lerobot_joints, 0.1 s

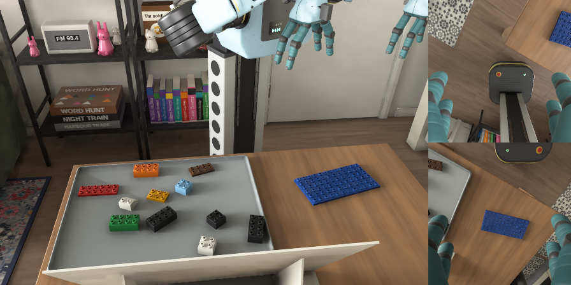R joints 100 51 -66 117 -68 115 162, 367 -185 308, 0 0 -100, 0 100 0, 112, tips 19 -66 131, 19 66 131, -19 66 131, -19 -66 131. L joints 95 31 -67 95 -83 115 -23, 454 115 287, 0 0 -100, 0 -100 0, 112, tips 19 66 131, 19 -66 131, -19 -66 131, -19 66 131. Torso joints 616. Base. Camera 938 -831 655, -67 46 -58, 57 82 -1
{"right_j1.pos": 100.3, "right_j2.pos": 51.3, "right_j3.pos": -65.5, "right_j4.pos": 117.0, "right_j5.pos": -67.8, "right_j6.pos": 115.1, "right_j7.pos": 162.1, "right_grip.pos": 100, "right_thumb_x.pos": 18.6, "right_thumb_y.pos": -65.9, "right_thumb_z.pos": 131.2, "right_index_x.pos": 18.6, "right_index_y.pos": 65.7, "right_index_z.pos": 131.2, "right_middle_x.pos": -18.6, "right_middle_y.pos": 65.7, "right_middle_z.pos": 131.2, "right_ring_x.pos": -18.6, "right_ring_y.pos": -65.7, "right_ring_z.pos": 131.2, "left_j1.pos": 94.7, "left_j2.pos": 31.1, "left_j3.pos": -66.6, "left_j4.pos": 95.3, "left_j5.pos": -83.0, "left_j6.pos": 115.2, "left_j7.pos": -23.4, "left_grip.pos": 100, "left_thumb_x.pos": 18.6, "left_thumb_y.pos": 66.1, "left_thumb_z.pos": 131.0, "left_index_x.pos": 18.6, "left_index_y.pos": -66.1, "left_index_z.pos": 131.0, "left_middle_x.pos": -18.6, "left_middle_y.pos": -66.1, "left_middle_z.pos": 131.0, "left_ring_x.pos": -18.6, "left_ring_y.pos": 66.1, "left_ring_z.pos": 131.0, "t1.pos": 616.2, "forward.pos": 0.0, "left.pos": 0.0, "turn_left.pos": 0.0}

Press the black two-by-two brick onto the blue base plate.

{"right_j1.pos": 100.0, "right_j2.pos": 52.9, "right_j3.pos": -66.2, "right_j4.pos": 117.4, "right_j5.pos": -68.4, "right_j6.pos": 114.6, "right_j7.pos": 160.6, "right_grip.pos": 96, "right_thumb_x.pos": 18.6, "right_thumb_y.pos": -58.9, "right_thumb_z.pos": 131.2, "right_index_x.pos": 18.6, "right_index_y.pos": 58.7, "right_index_z.pos": 131.2, "right_middle_x.pos": -18.6, "right_middle_y.pos": 58.7, "right_middle_z.pos": 131.2, "right_ring_x.pos": -18.6, "right_ring_y.pos": -58.7, "right_ring_z.pos": 131.2, "left_j1.pos": 94.7, "left_j2.pos": 31.0, "left_j3.pos": -66.6, "left_j4.pos": 95.3, "left_j5.pos": -83.0, "left_j6.pos": 115.2, "left_j7.pos": -23.3, "left_grip.pos": 100, "left_thumb_x.pos": 18.6, "left_thumb_y.pos": 66.1, "left_thumb_z.pos": 131.0, "left_index_x.pos": 18.6, "left_index_y.pos": -66.1, "left_index_z.pos": 131.0, "left_middle_x.pos": -18.6, "left_middle_y.pos": -66.1, "left_middle_z.pos": 131.0, "left_ring_x.pos": -18.6, "left_ring_y.pos": 66.2, "left_ring_z.pos": 131.0, "t1.pos": 616.4, "forward.pos": 0.0, "left.pos": 0.2, "turn_left.pos": 0.0}
